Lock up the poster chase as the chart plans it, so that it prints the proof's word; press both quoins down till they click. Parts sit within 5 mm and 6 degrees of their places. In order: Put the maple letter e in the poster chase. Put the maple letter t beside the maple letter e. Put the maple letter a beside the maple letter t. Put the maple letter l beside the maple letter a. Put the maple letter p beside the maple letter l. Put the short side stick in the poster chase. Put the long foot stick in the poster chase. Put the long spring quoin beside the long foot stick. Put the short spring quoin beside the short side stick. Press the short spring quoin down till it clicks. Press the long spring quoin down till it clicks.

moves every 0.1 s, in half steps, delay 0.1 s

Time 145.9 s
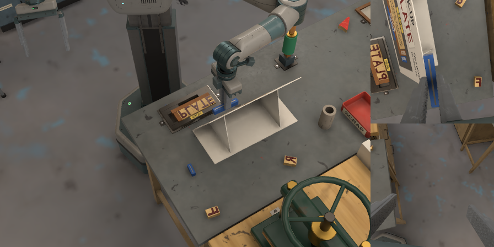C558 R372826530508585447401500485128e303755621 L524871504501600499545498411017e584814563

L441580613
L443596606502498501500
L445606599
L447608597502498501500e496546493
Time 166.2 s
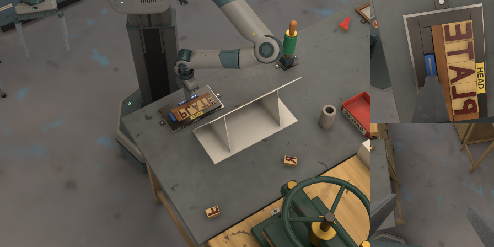C558 R371826530508585448401500485128e303755621 L488954568500600500550500413000e569862557

L488404487498500501540
L477384475500500500540
L470376464500502500540
L468380459500502500540e474414455
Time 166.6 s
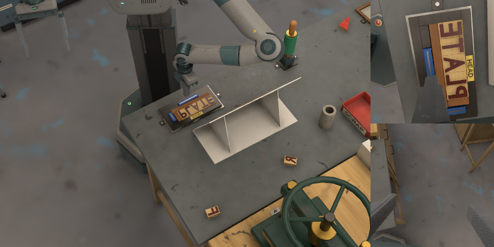C558 R372825531508585447401500485128e303755621 L487940566499600499550500413000e568854553

L472400464500500500540
L478424471502500499540
L488456485502500499540
L497480495500500500540
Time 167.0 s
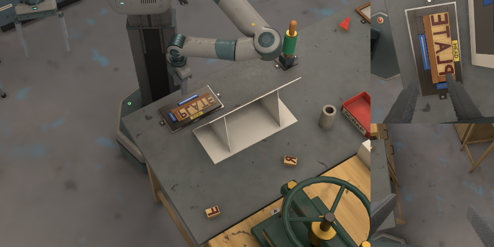C558 R371826530508585447401500485128e303754621 L481922559499600499549500413049e565841547

L500494500500500500540
L501498502500500500539
hold
hold
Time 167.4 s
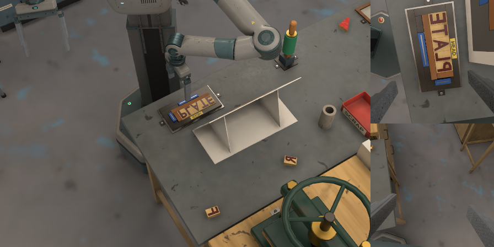C558 R372825531508585447401500485128e303754621 L481919558500600500549500413128e564839546

hold
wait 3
L501502502
hold
L501500502
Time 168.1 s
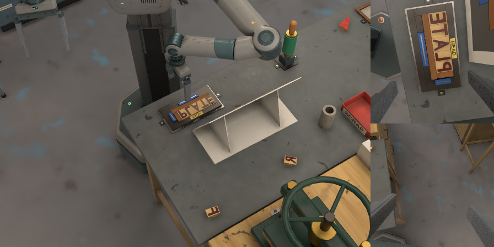C558 R372826530508585447401500485128e303754621 L481919558500600500549500413128e564839546

hold
hold
hold
hold
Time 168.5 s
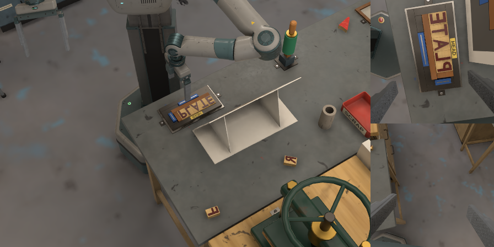C558 R372826530508585447401500485128e303754621 L481919558500600500549500413128e564839546

hold
hold
hold
hold
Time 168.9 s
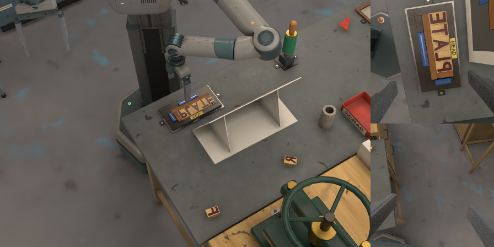C558 R372826530508585447401500485128e303754621 L481919558500600500549500413128e564839546

done
